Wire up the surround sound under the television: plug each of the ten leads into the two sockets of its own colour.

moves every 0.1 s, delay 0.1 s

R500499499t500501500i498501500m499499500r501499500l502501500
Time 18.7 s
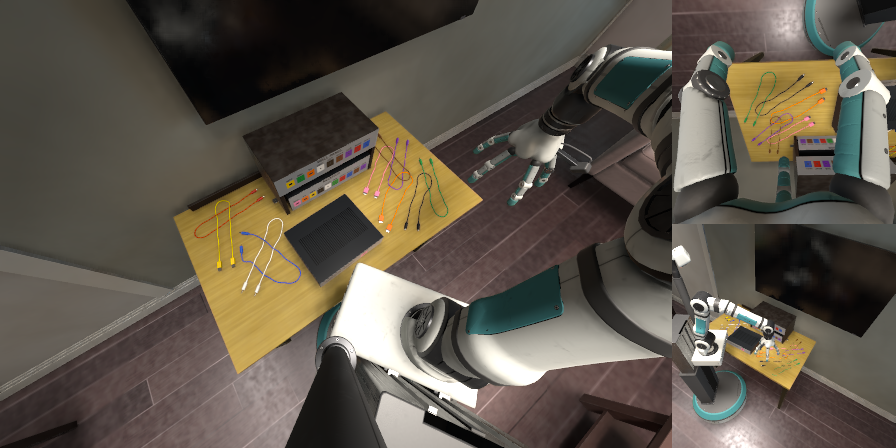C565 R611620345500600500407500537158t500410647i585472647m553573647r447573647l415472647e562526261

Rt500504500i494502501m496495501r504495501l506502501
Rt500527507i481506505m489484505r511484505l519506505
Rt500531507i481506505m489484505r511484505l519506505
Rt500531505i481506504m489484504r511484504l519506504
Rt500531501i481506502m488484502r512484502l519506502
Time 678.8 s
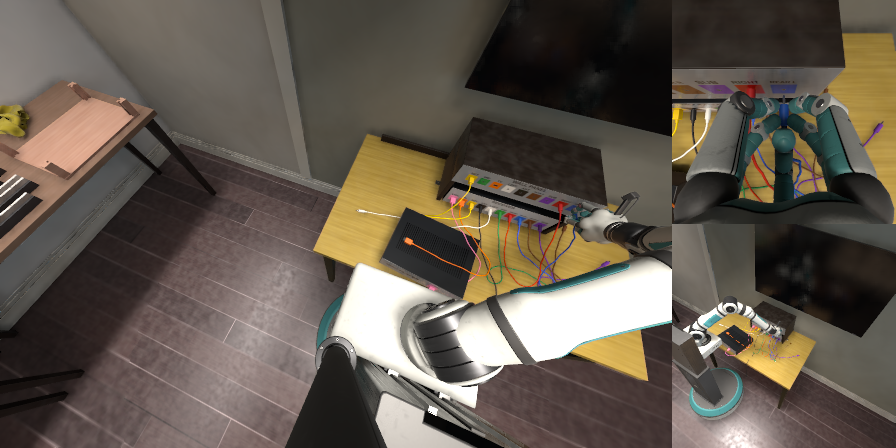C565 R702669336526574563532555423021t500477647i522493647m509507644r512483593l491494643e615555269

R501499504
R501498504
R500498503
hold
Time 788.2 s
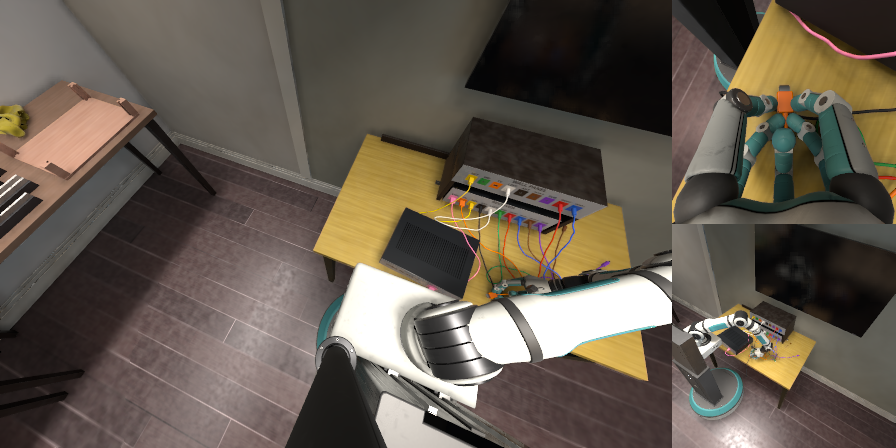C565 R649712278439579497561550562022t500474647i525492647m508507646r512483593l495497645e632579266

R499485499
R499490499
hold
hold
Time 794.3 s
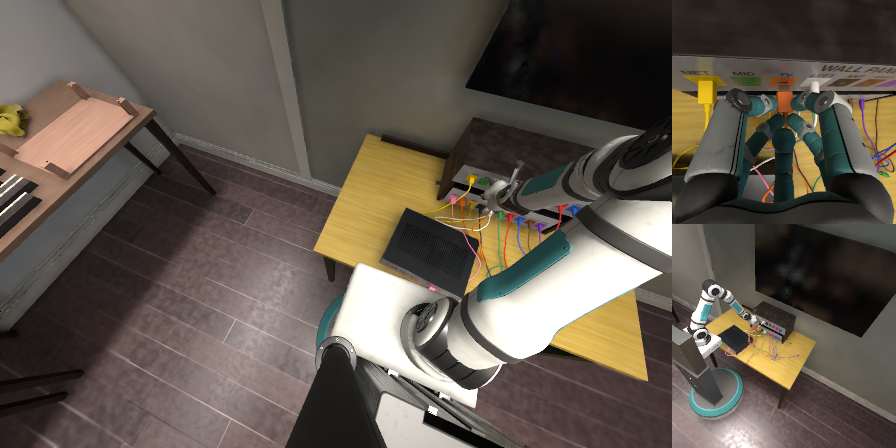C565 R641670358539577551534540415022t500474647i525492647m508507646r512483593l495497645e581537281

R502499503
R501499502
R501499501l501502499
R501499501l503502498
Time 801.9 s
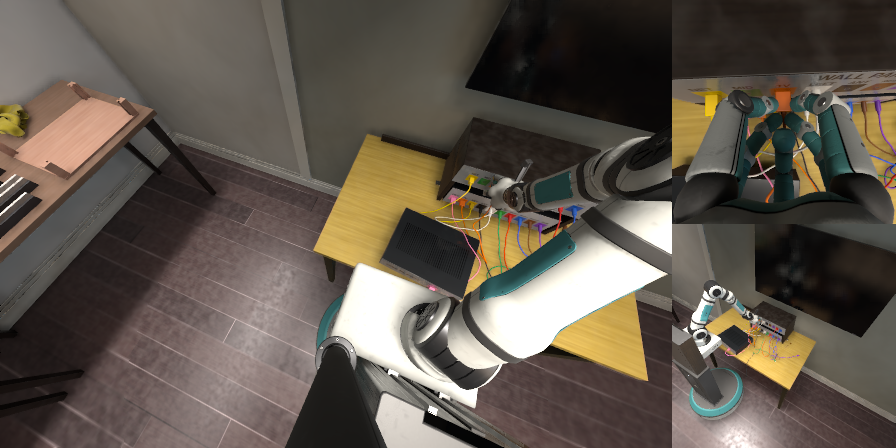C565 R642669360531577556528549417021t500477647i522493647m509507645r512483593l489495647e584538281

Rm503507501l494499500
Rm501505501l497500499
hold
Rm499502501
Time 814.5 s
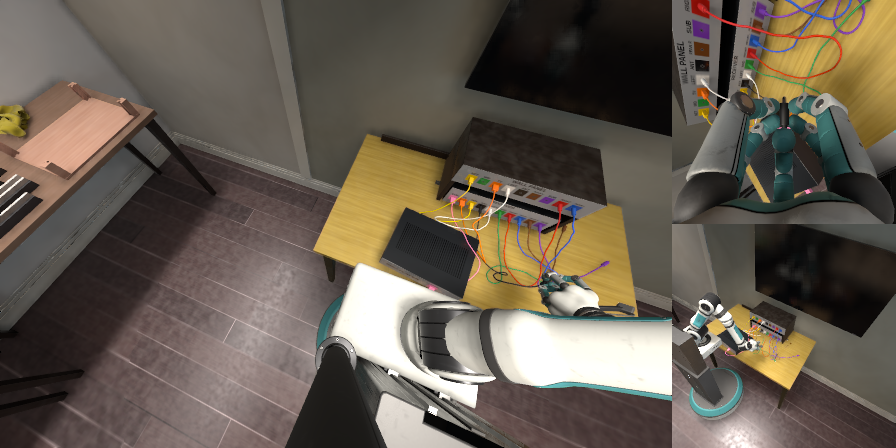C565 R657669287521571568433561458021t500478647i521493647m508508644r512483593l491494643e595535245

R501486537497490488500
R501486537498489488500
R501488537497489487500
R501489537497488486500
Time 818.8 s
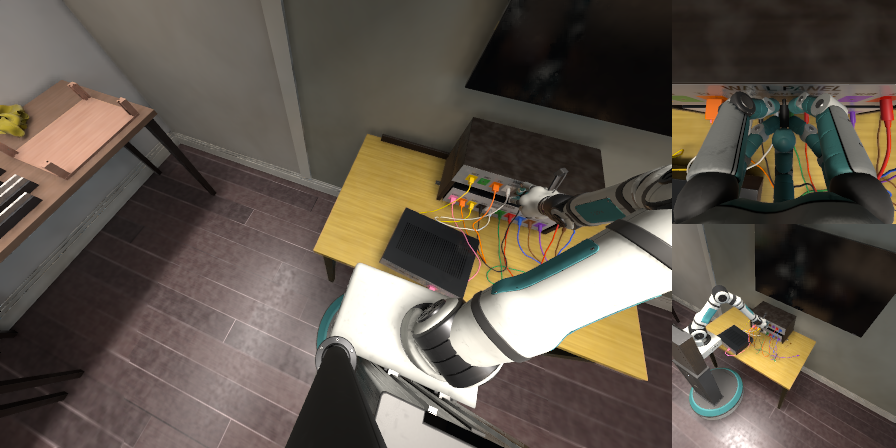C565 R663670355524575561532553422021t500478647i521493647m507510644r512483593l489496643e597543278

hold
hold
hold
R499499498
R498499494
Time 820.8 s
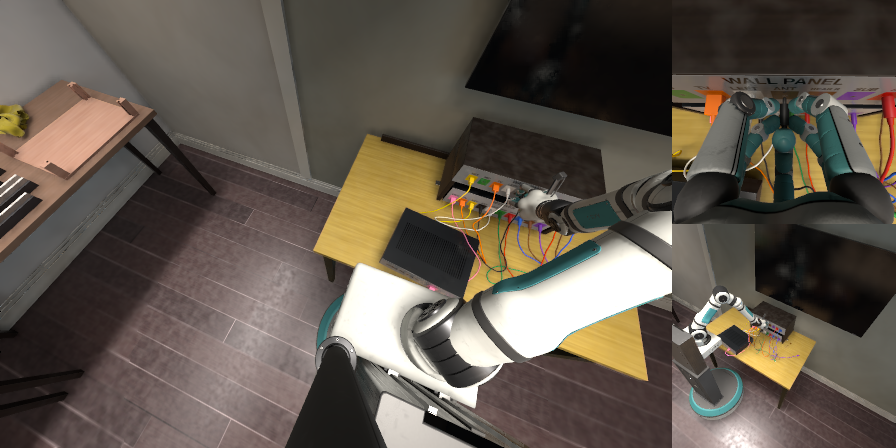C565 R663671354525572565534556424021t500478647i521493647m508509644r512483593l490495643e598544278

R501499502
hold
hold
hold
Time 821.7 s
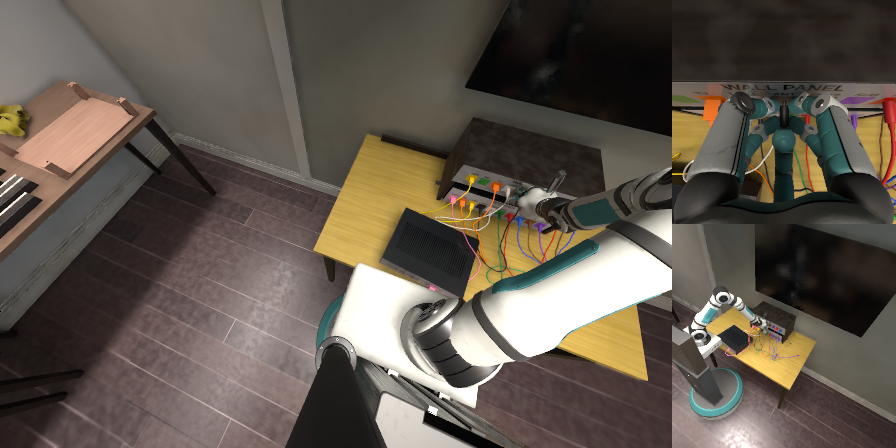C565 R663671355525572564533556424021t500478647i521493647m507510644r512483593l489497643e598544279

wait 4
R501498503
R502497505
R503497507
R502497506
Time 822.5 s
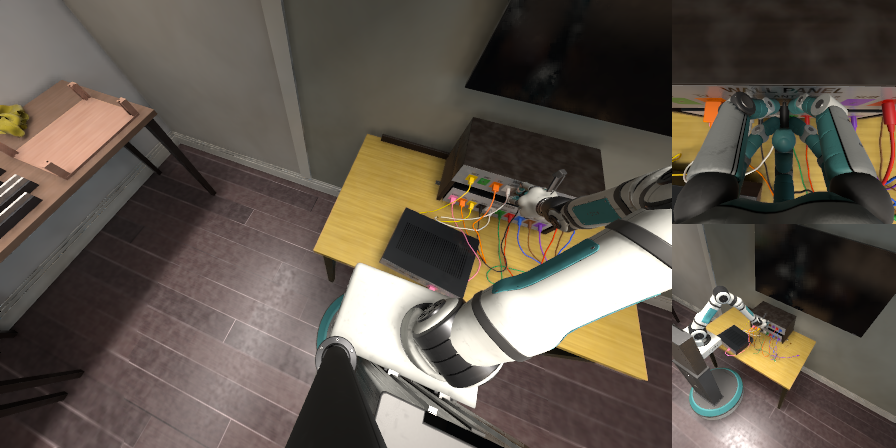C565 R664670356525572564533556424021t500479646i520494646m506511644r512483593l489498644e598544279

Rt500499500i502498500
R502498504i503496501
R501499503i504495501
Rt500499500i505494502
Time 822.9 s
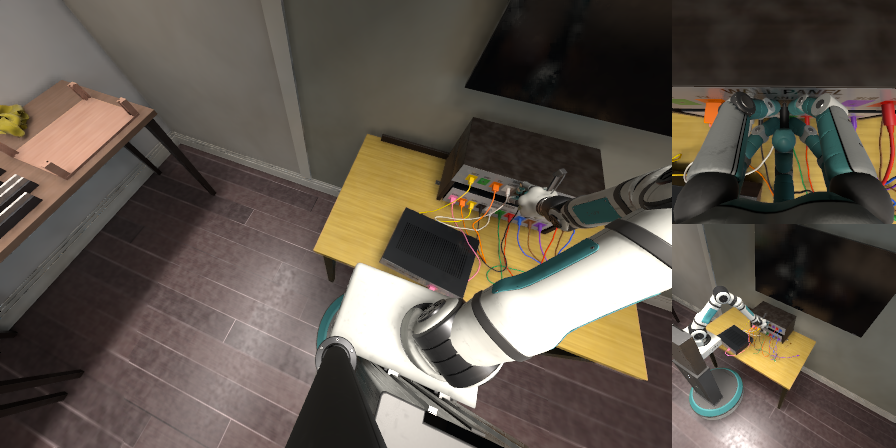C565 R663670356525572564533556424021t500478646i521494646m506511644r512483593l489498644e598544279

R501498503i505493503
hold
hold
hold
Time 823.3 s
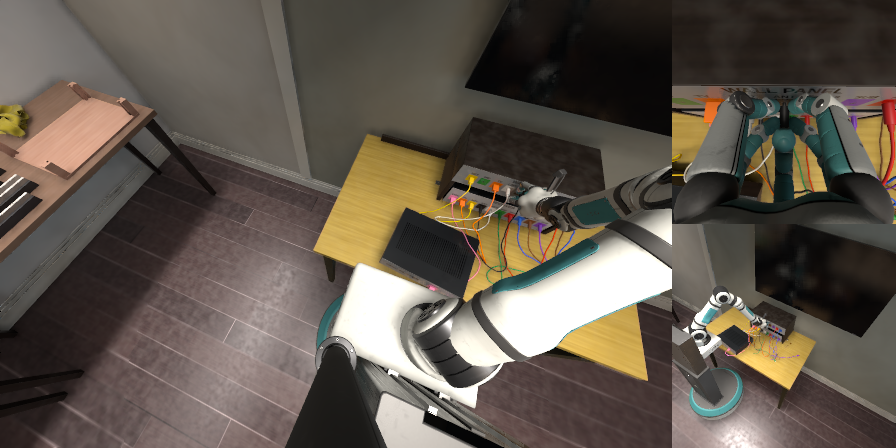C565 R663670356525572564533556424021t500478646i521493646m506511644r512483593l489497644e598544279

Rt500500501i501500501m505506500l492498500
hold
Ri502499501m505506500
Rt500497501i504496502m504506500l493497500
Rt500496501i506493502m501502500l496498499
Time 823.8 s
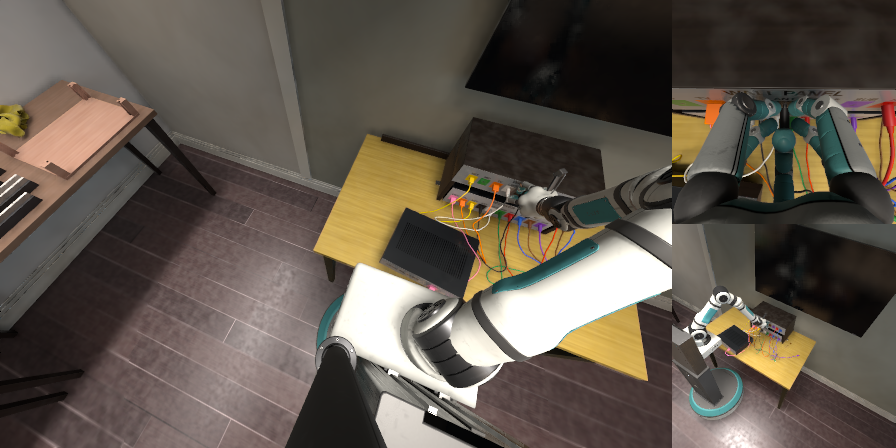C565 R664670356525572565533556424024t500480646i519496646m511516644r512483593l483496643e598544279

Rt500494501i508491503m499499500l494497499
hold
hold
hold
R497499493502500499500
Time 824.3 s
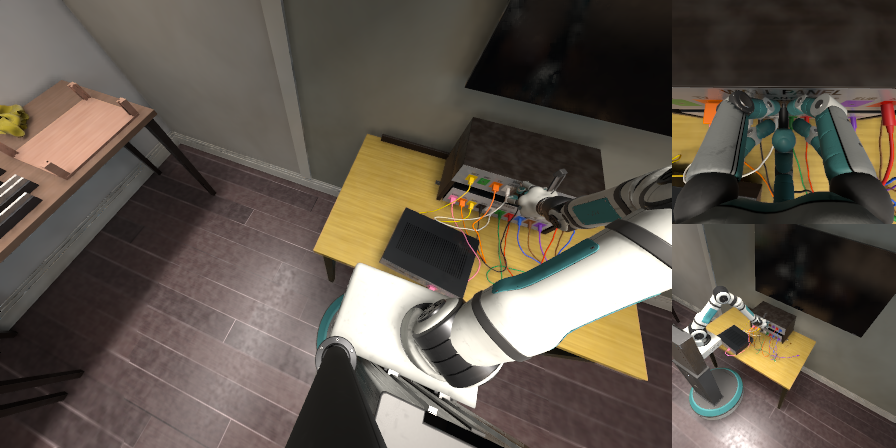C565 R664670356525572565533556424025t500478645i519494646m510516644r512483593l481494640e598544279

R494500485504500498500
R495500486t500502501i500502500l501501503
Rm500498501l506503501
Ri495505498m499498502l508503500
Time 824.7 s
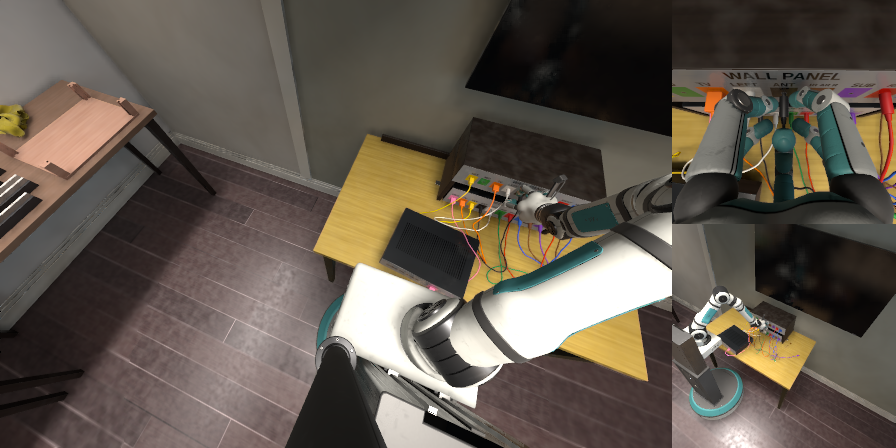C565 R662670352526569567534558426027t500476647i525490648m510516644r512483593l479493642e598543277

R499500499m499497502l507502501
hold
Rm500499501l501500502
Rl499499503
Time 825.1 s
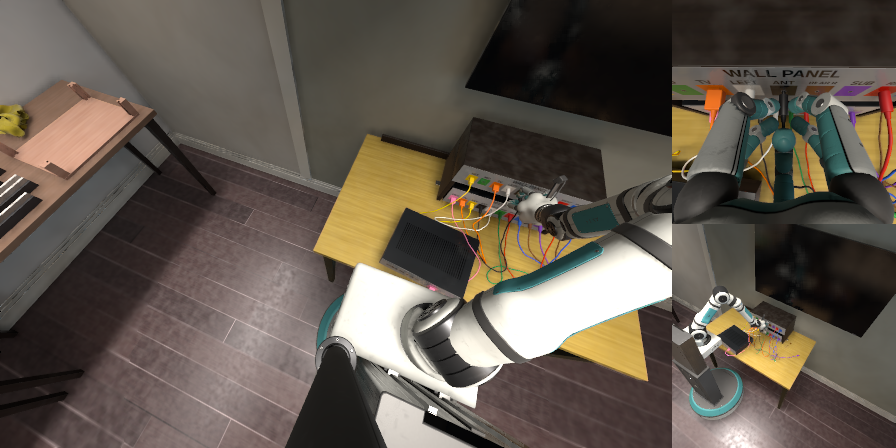C565 R662670352526569567534558426024t500478647i521493647m509513646r512483593l487496644e598543277

R499499499l498499503
R499499499500501500500
Rm500499500
hold
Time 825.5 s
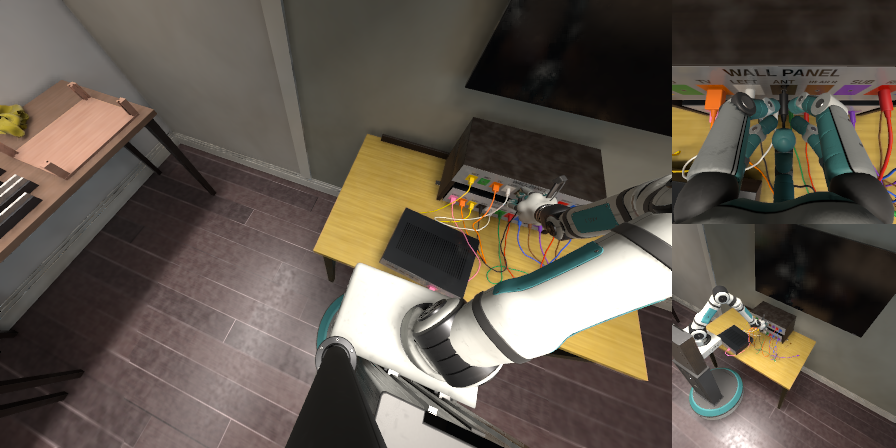C565 R662670352527570567534558426024t500478647i521493647m510513647r512483593l484495647e598543277

hold
Rm493491497l511504497
Rm491488492l515505492
Rm491488491l515505491
Rm490487489l515505489
Rm489488489l515506489
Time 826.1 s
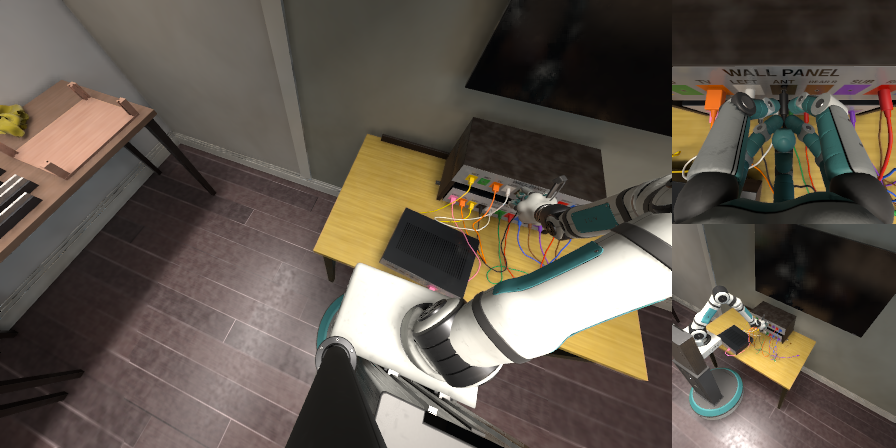C565 R662670352527570567534558426019t500478647i521493647m506506643r512483593l492496644e598543277

Rm488489489l514508489
hold
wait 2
R501499501
R501499502
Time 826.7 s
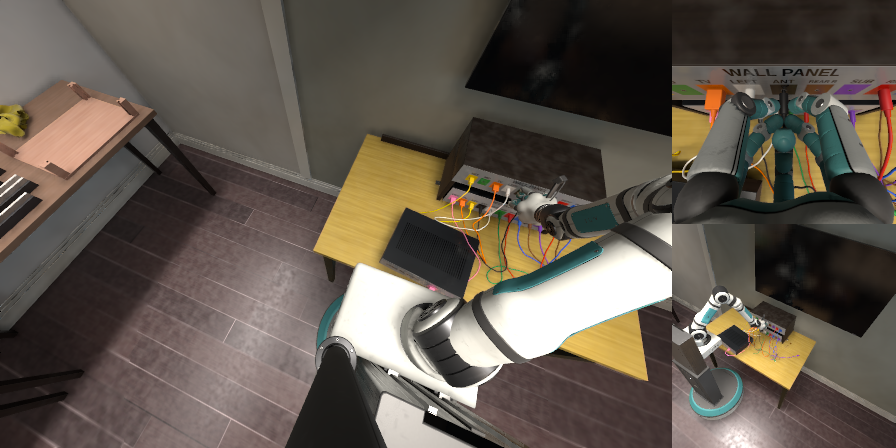C565 R662670352527570567534558426018t500478647i521493647m506505643r512483593l493496643e598543277

R502498505
R503497507
R504497510
R504496512
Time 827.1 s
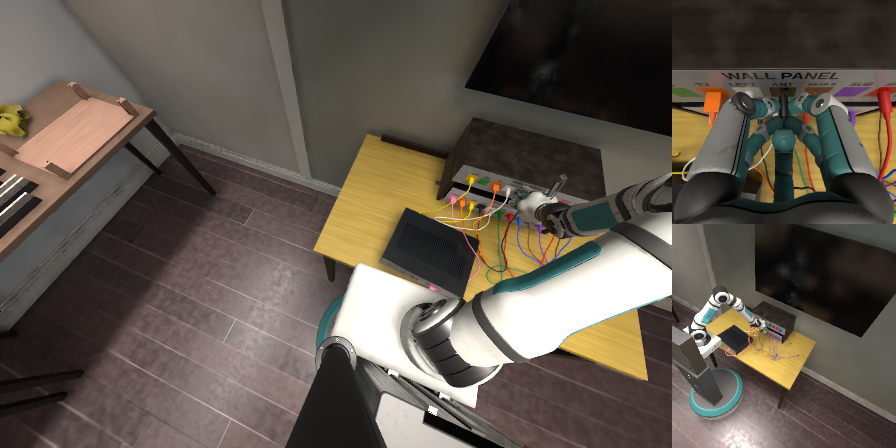C565 R663670353527570566533558426019t500478647i521493647m504508643r512483593l491499644e598543278

R504494512
R503493511l518500489
R502494510l518500489
hold
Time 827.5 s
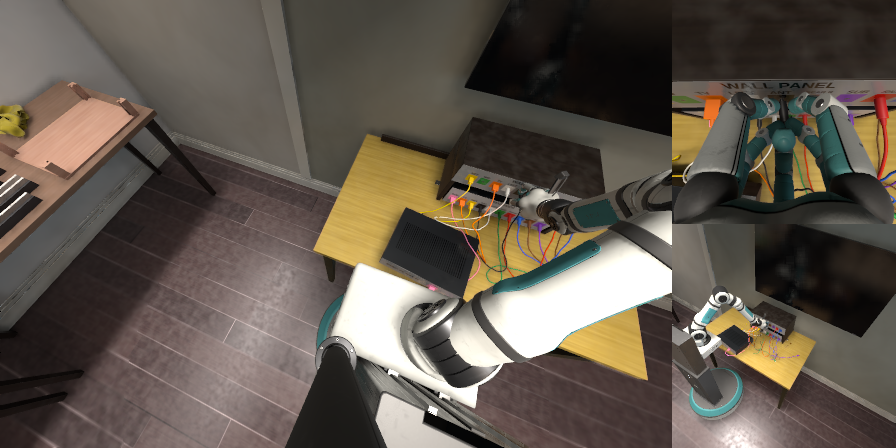C565 R664669355527570566533558425020t500478647i521493647m503511644r512483593l489504643e597543278

R502498508
Rl517501489
hold
hold
R500500502
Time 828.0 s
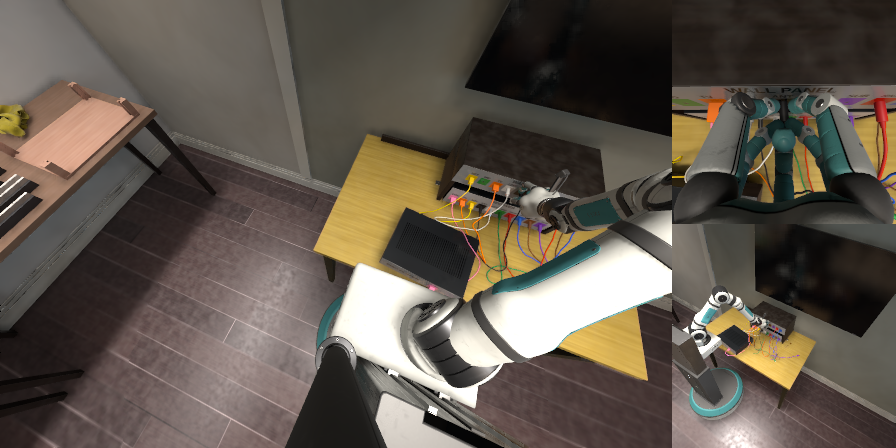C565 R664668355527570566533558425020t500478647i521493647m504510644r512483593l489503643e597543278

R498501498
R498503496
R497504495
R498503496
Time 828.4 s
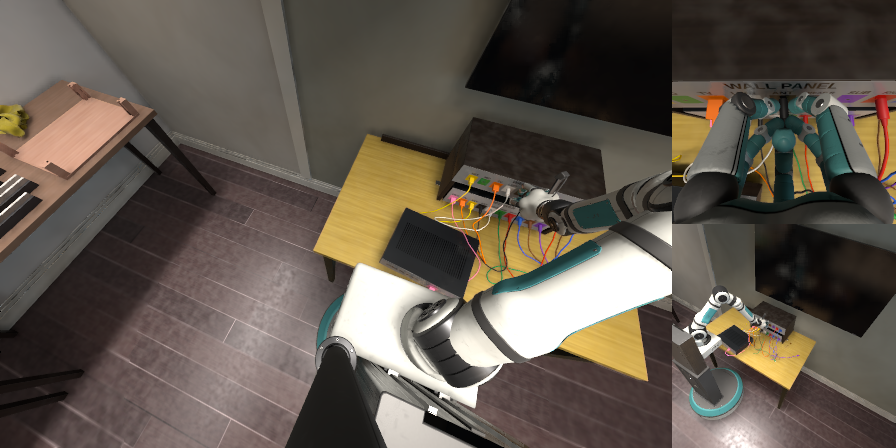C565 R663669353527570566533558426019t500478647i521493647m507506643r512483593l492498643e598543277

hold
Rm487491490l513508490
hold
Rm501503499l497499499
Rm505506500l492497500
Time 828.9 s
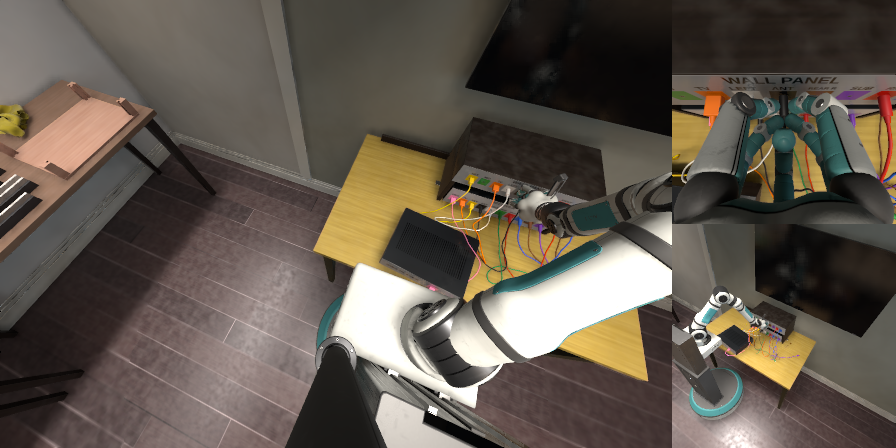C565 R663670353527569567534558426019t500478647i521493647m508504643r512483593l493497643e598543277

hold
Rm505507500l492498500
Rm503506503l494499503
Rm500504503l498500503
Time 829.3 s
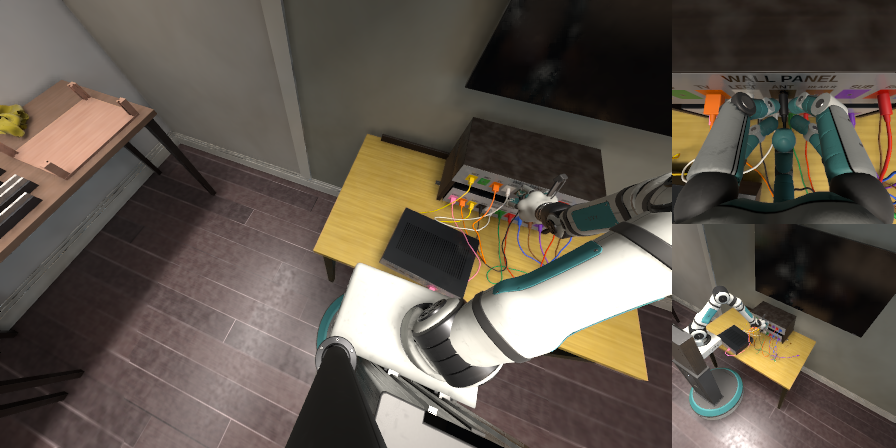C565 R663670353527570567534558426024t500478647i521493647m513512642r512483593l484494643e598543277

Rm497500502l502501502
Rm497499502l502501502
hold
Rm499500501
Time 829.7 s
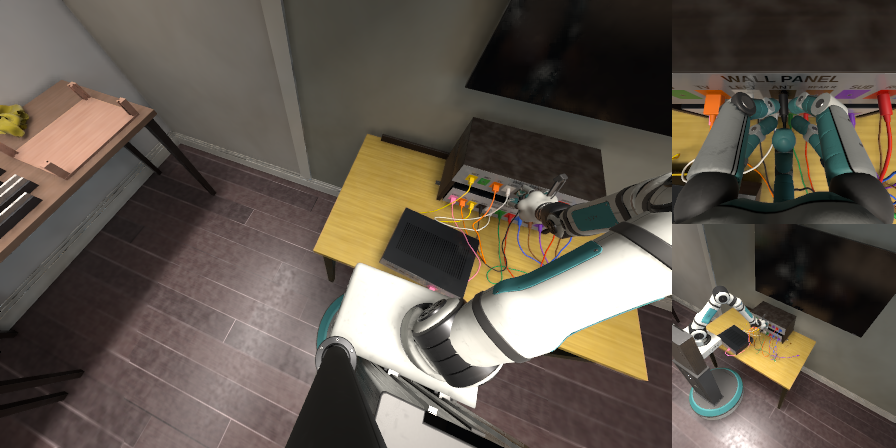C565 R663670353527570567534558426024t500478647i521493647m510513646r512483593l484495646e598543277

hold
hold
R497488493
R495476487
R497469478
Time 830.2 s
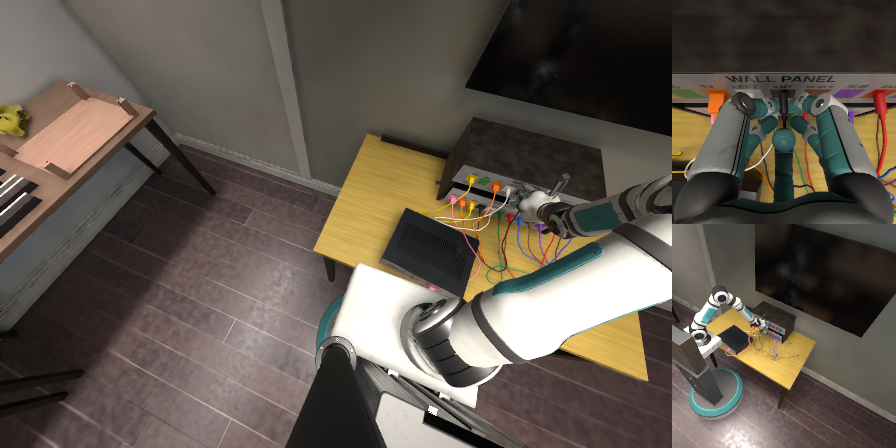C565 R662665350527569567534558426024t500478647i521493647m510513646r512483593l485495646e594540274

R500467473
R507468472501501500500
R513471474
R512475478
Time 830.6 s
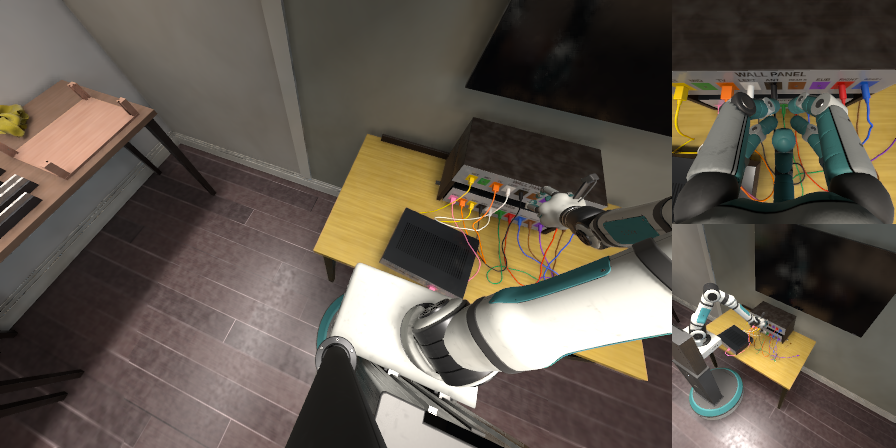C565 R665652339528569567533559426024t500478647i521493647m510513646r512483593l485495646e587533264

R506480483
R502488490
hold
hold
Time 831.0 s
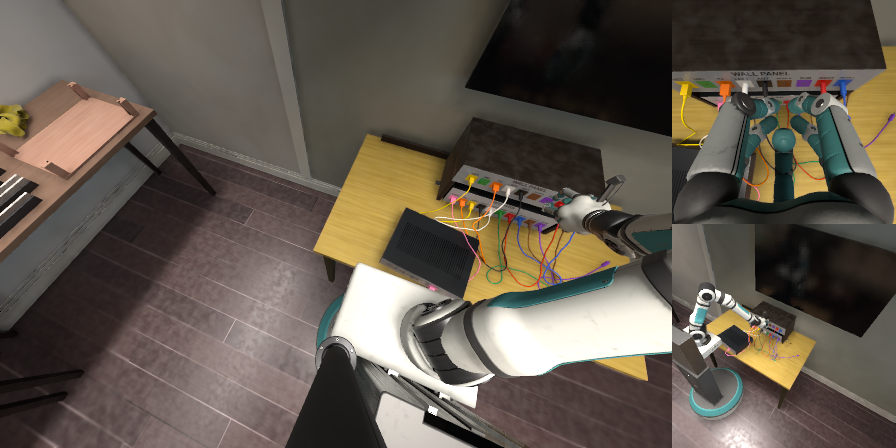C565 R666646334528569567533559426024t500478647i521493647m510513646r512483593l485495646e584531261

R500500500500501500500
hold
R499499499500500500500
hold
hold
